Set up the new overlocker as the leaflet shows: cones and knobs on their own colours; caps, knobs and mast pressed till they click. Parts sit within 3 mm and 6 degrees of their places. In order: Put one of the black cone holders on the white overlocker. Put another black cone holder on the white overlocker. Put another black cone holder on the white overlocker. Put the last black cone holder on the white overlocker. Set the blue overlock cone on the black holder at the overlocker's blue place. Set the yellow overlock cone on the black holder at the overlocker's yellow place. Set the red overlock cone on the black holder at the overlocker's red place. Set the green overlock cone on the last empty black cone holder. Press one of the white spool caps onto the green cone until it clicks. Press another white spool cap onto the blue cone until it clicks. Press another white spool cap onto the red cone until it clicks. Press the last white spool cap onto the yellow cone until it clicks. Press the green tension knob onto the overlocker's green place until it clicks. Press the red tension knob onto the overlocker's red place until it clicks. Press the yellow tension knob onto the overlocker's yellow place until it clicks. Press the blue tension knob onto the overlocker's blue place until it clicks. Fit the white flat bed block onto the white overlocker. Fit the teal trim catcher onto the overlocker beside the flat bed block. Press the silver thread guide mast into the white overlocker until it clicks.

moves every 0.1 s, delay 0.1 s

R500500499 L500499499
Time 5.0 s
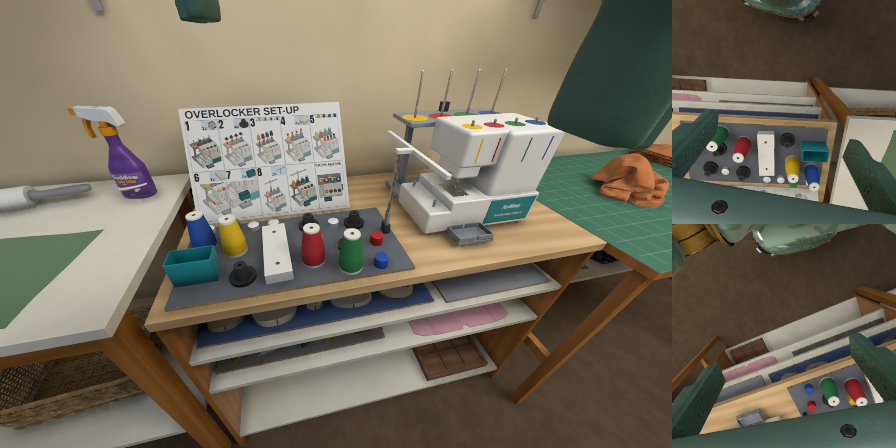C536 R527505268500600500400500495110e590485266 L467498283500600500400500496110e410479257 E498536

R500498499 L500498499
R500494498e500494496 L500495498e500495497
R500489498501500500500e501488493 L500490497501500500500e500488494
R500484497e501483491 L501484496e501482491
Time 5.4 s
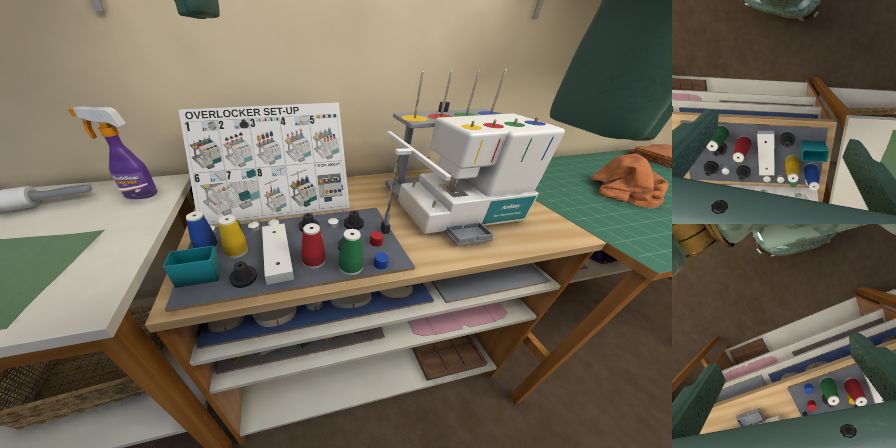C536 R527505268500600500400500495110e590485266 L467498284500600500400500496110e410479257 E498536

R500481497e501479489 L501480496e502478488
R500477498e500476487 L500474492502500500500e503474483
R500473499e499475486 L500466485504500500500e502472478
R500473498e498474486 L501464481504500500500e501472479
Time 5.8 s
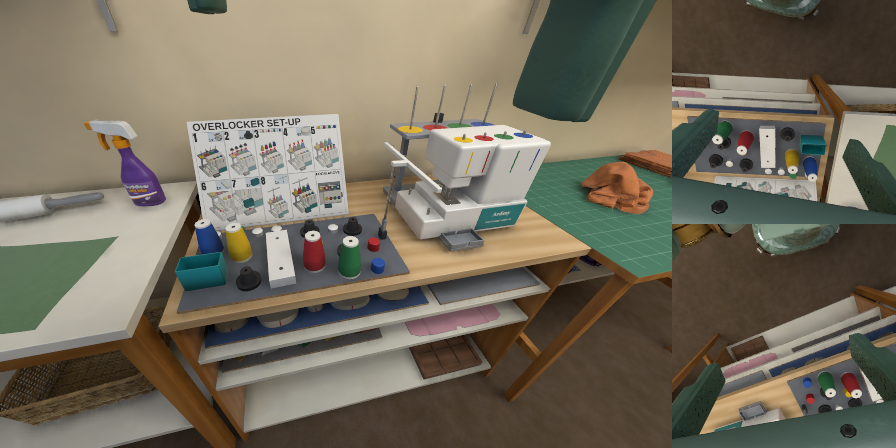C536 R527505273500600500400500495110e590485266 L467497286500600503400501496110e411478256 E498536

R500475498e499475488 L501466482503500500500e501473482
R500478500e500477490 L500470486503500500500e500475484
R500478501e499477490 L500470486503500501500e500475484
R500477500e499477490 L501470485503500501500e501475484
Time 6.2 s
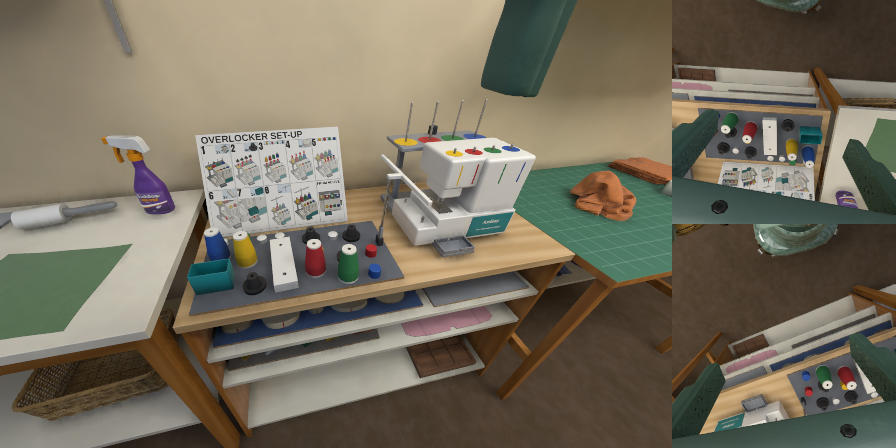C536 R526504278500600500400500495110e589484266 L467493284501600509400501496110e411477253 E498536

R500477499e499477491 L501470485503500501500e501475484
R500478499e499477491 L500471486502500501500e500475484
R500478500e499477492 L500472487502500500500e500475485
R500478500e499477492 L500471487503501500500e500476485
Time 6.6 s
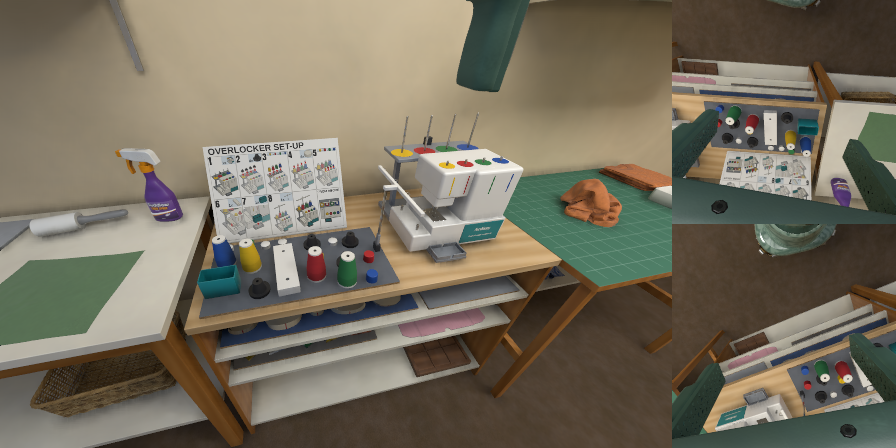C536 R526505283500600500400500495110e588484267 L468490283500599513400501496110e411475251 E498536

R500476500e498476491 L501470486503501500500e500475485
R500477500e498476492 L501471486502500501500e501475486
R500479500e499478493 L500473488502500501500e501476487
R500478500e499478493 L500472489502500501500e500476487
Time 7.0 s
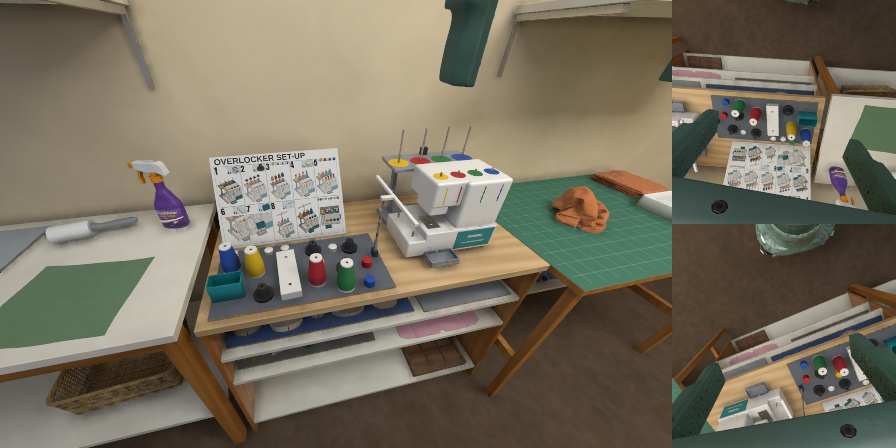C536 R526505288500600500400500495110e587484269 L468488282500599517400501496110e411474250 E498536

R500477500e498477493 L500472489502500500500e501476487
R500477500e498477493 L500472488502500500500e501476487
R500477501e498476493 L501471488502500501500e500476488
R500478501e498477493 L501473489502500501500e501476488
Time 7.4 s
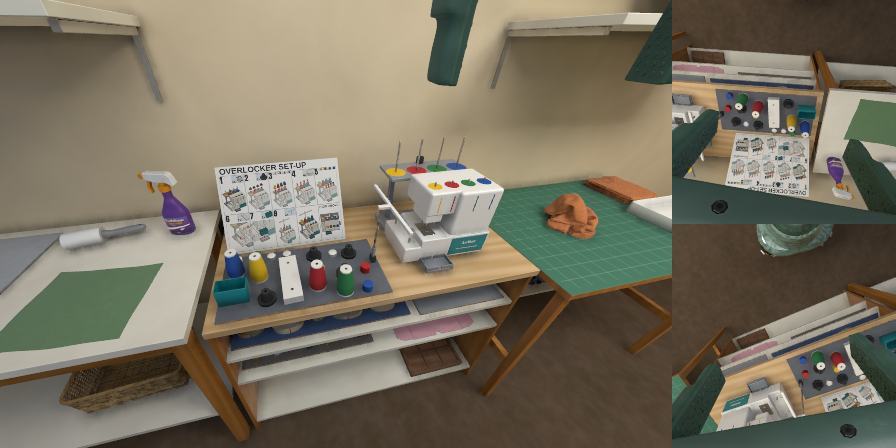C536 R526505293500600500400500495110e587484270 L468486281500598521400501496110e411473248 E498536

R500480501e499478495 L500475490e500477489
R500483500e500480497 L500479492501500500500e498479494
R499487500e500484498 L500484494e498484497
R500492501500500500500e500490498 L500490496501500500500e499490498
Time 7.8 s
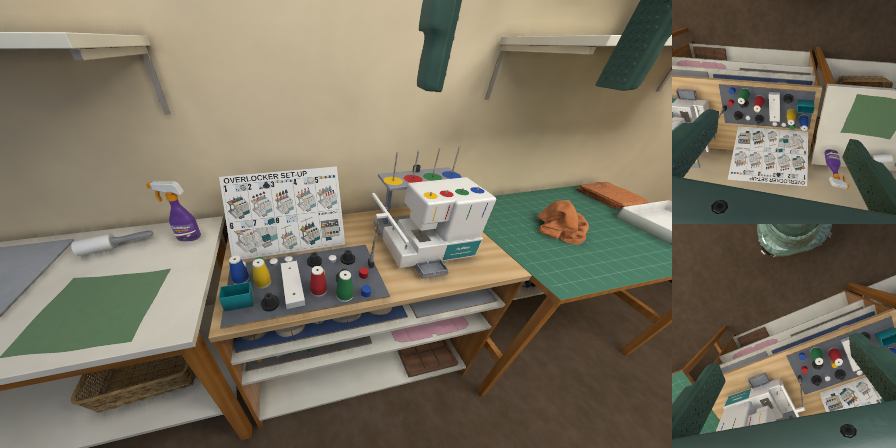C536 R526507297500600500400500495110e586484271 L468486281500597523400501496110e411473247 E498536

R500497501e499496499 L500495499
R500499501e499499499
hold
hold
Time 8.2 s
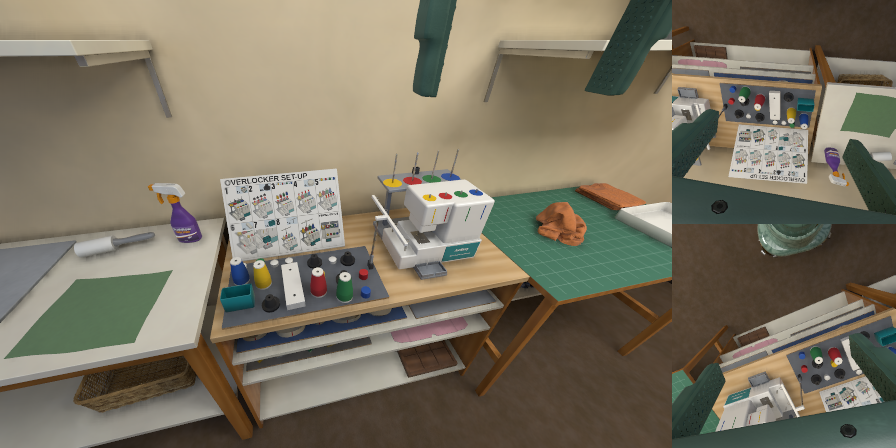C536 R526508298500600500400500495110e586483271 L468486281500597523400501496110e411472247 E498536

hold
hold
B502498500
B505495500
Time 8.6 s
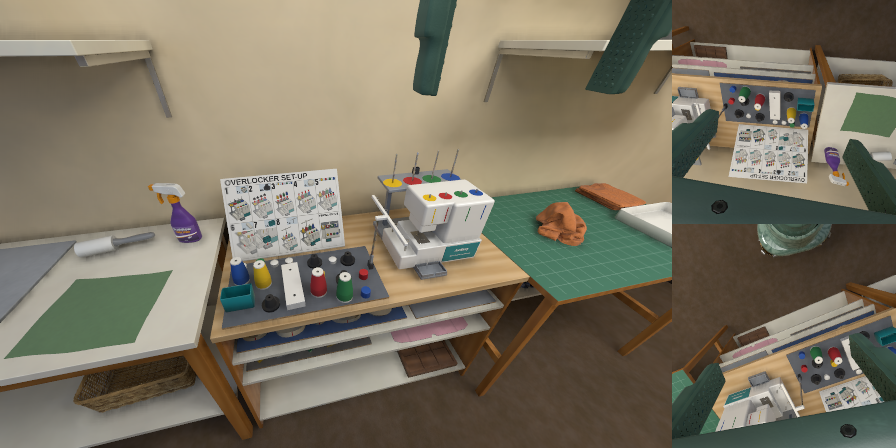C536 R526508298500600500400500495110e586483271 L468486281500597524400501496110e411472247 E498536

B507492500
B509489499
B512486499
B514484499
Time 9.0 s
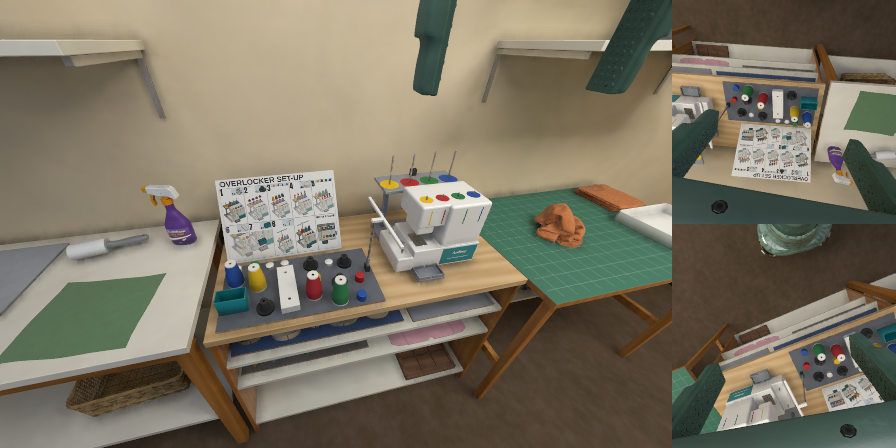C536 R526507298500600500400500495110e585483271 L468486281500597524400501496110e410472246 E498536

B516481499
B518479499
B520477499
B522474499
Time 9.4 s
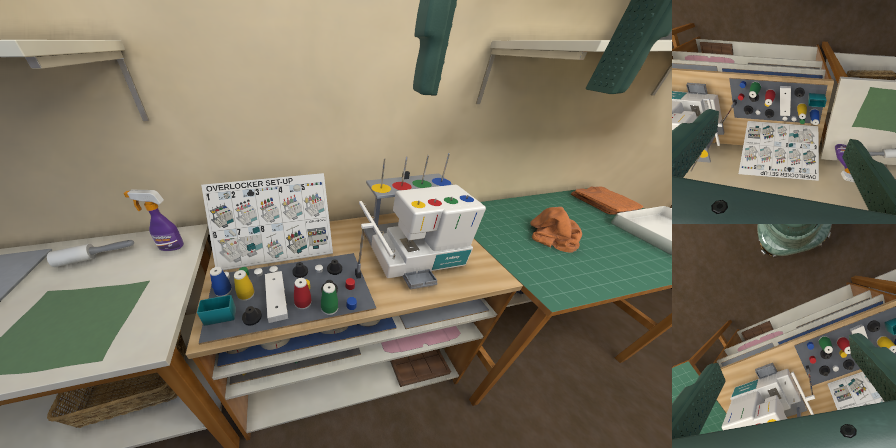C536 R526507298500600500400500495110e585483270 L468486281500597524400501496110e410472246 E498536

B524472499
B526470498
B527469498
B528467498
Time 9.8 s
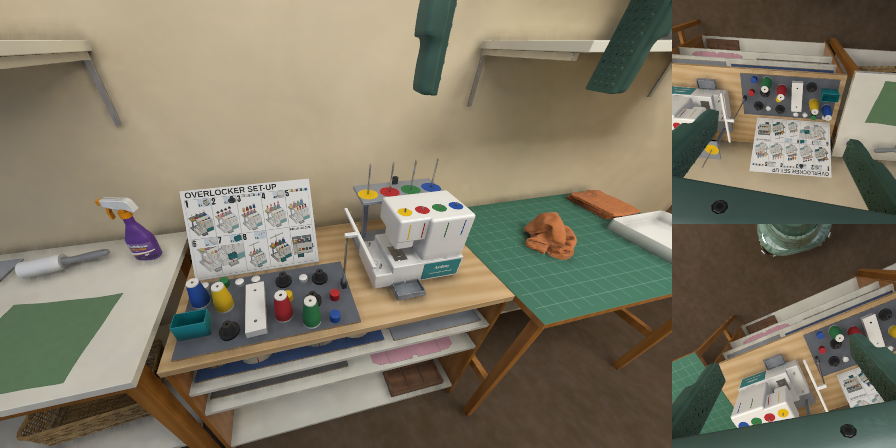C536 R526507298500600500400500495110e584483270 L468486281500597524400501496110e409472245 E498536

B529466498
B530465499
B531464499
B532464498
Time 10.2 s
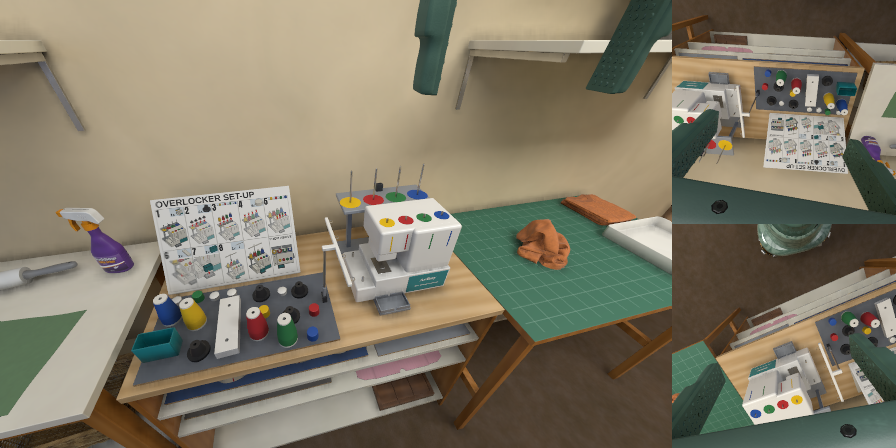C536 R526507298500600500400500495110e584483270 L468486281500597524400501496110e409472245 E498536

B532463498
B532463498
B532463498
B532463498
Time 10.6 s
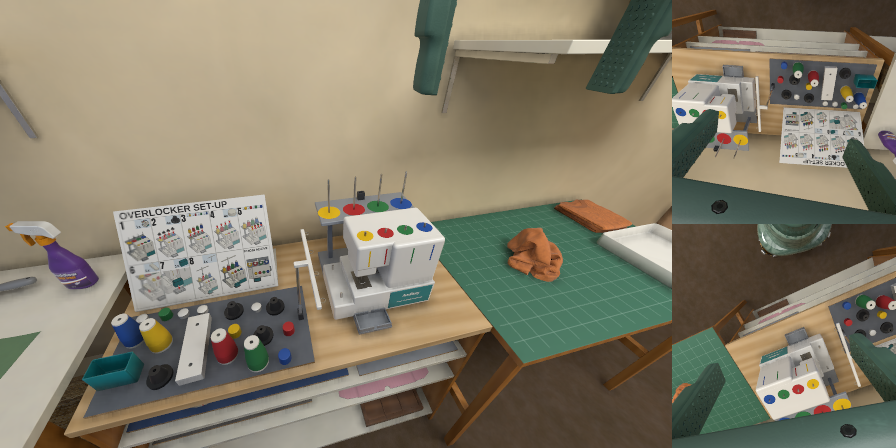C536 R526507298500600500400500495110e584483269 L468486281500597523400501496110e409472245 E498536

B531464498
B530465498
B530465498
B529466499
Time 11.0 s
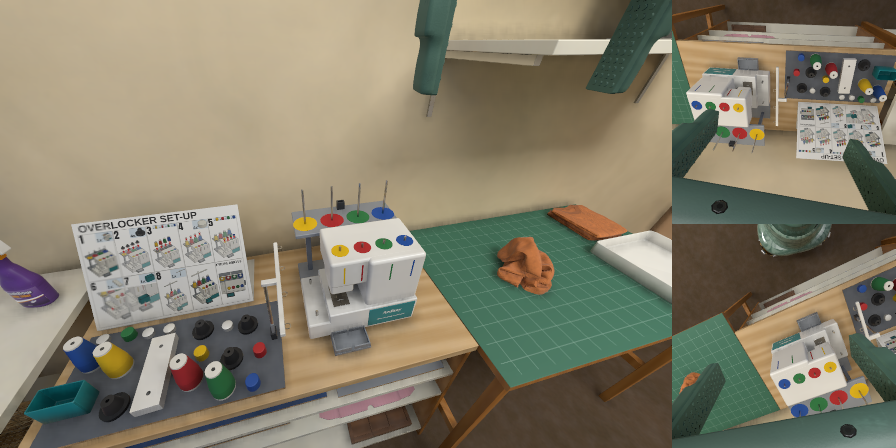C536 R526507298500600500400500495110e584483270 L468486281500597523400501496110e409472245 E498536

B528468499
B526470498
B525472498
B523473499
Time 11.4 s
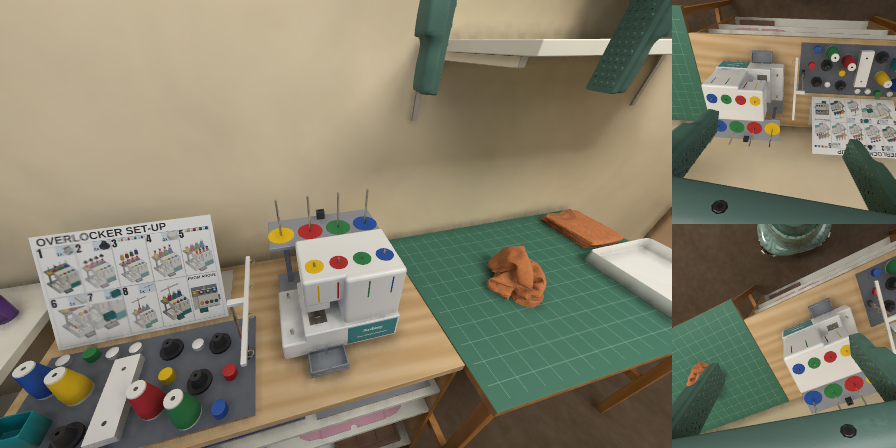C536 R526508298500600500400500495110e584483270 L468486281500597523400501496110e409472245 E498536

B521475499
B519478499
B517480499
B515482499
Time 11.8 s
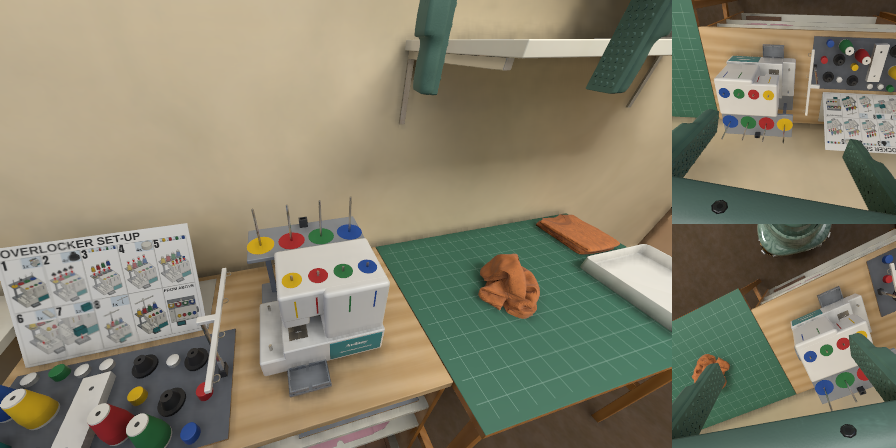C536 R526508298500600500400500495110e584483270 L468486281500597523400501496110e410472246 E498536

B513485499
B511488499
B509491500
B506493500
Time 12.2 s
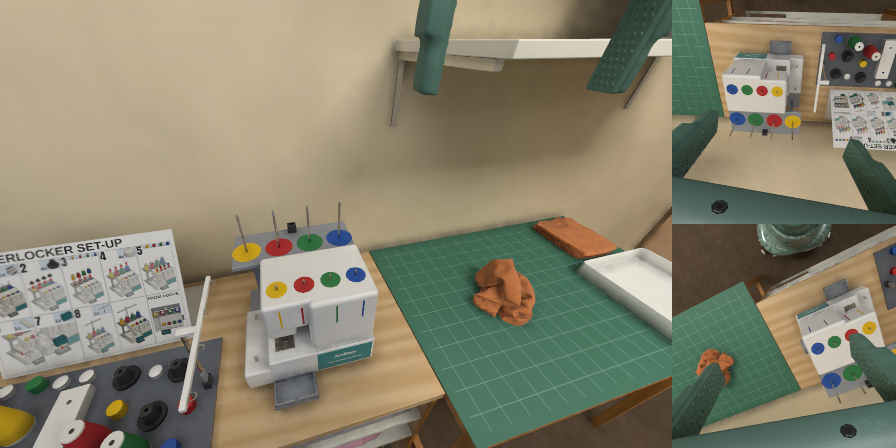C536 R526507298500600500400500495110e585483271 L468486281500597523400501496110e410472246 E498536

B503496500
R500499498
hold
hold
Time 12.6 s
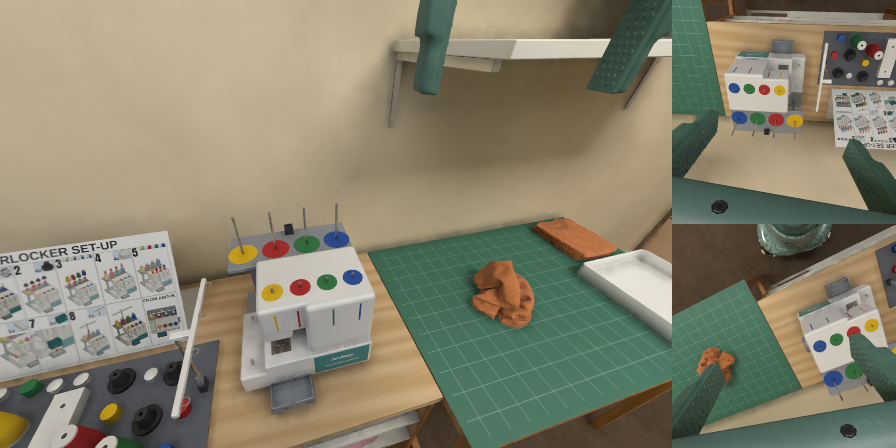C536 R526507298500600500400500495110e586483271 L468486281500597523400501496110e411472247 E498536

hold
hold
hold
hold
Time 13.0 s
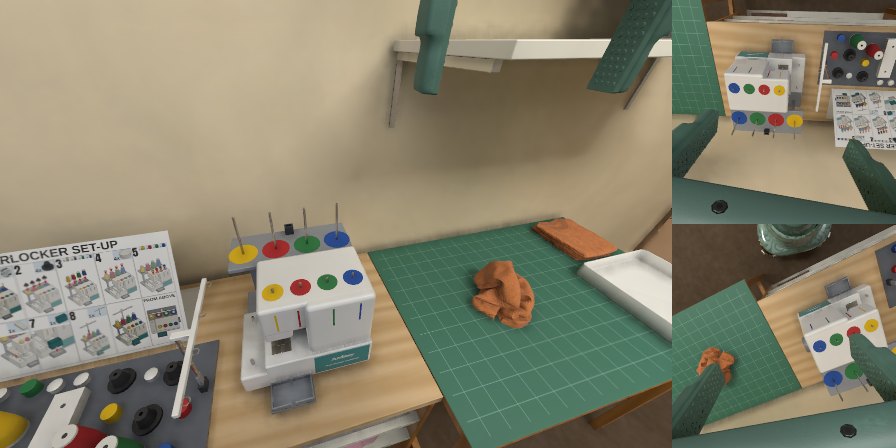C536 R526507298500600500400500495110e586483271 L468486281500597523400501496110e411472247 E498536

hold
L501500501500501500500
L503503505500503498500
L506506510499506495500e494505509
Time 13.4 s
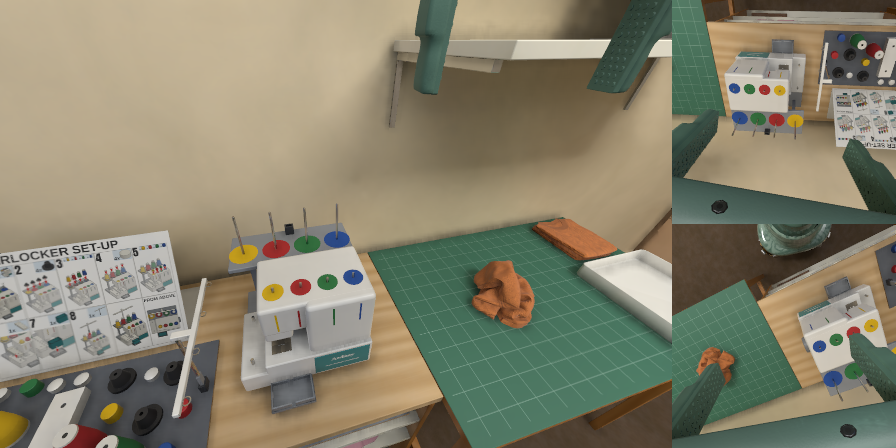C536 R526507298500600500400500495110e586483271 L468486281500597524400501497110e411472247 E498536

L509510516498509492500e492507512
L515512519498511488500e489511517
L522513519497511483500e487514521
L527511517496511479500e485516522
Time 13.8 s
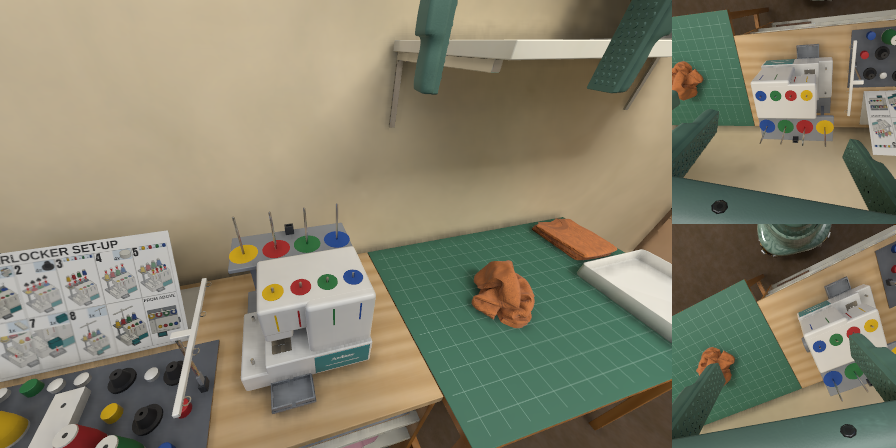C536 R526507298500600500400500495110e586483271 L473490289518596519402516511110e408475253 E498536

L530507514495509475500e485517521
L530503511494506474500e485519520
L527498508493504475500e486518518
L523495506493502477500e488516514
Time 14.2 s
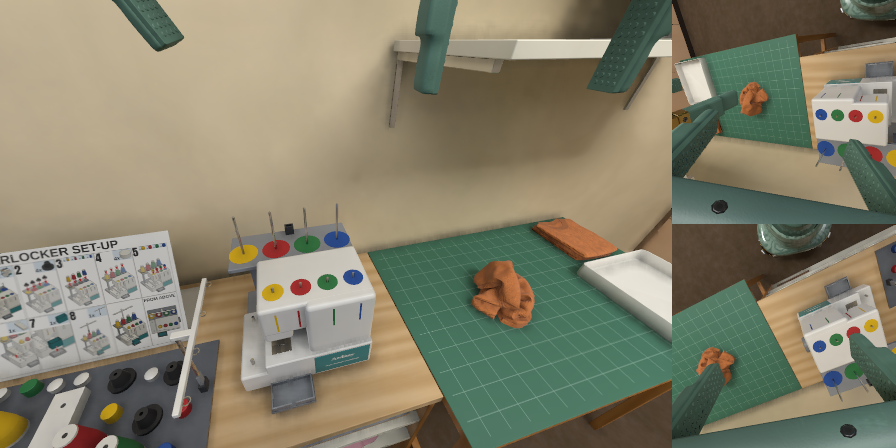C536 R526507298500600500400500495110e586483271 L486493295552585508416550519110e402482262 E498536

L517494504494500482500e491513510
L510495502495500488500e494508506
L504497501e497504503
L501499500
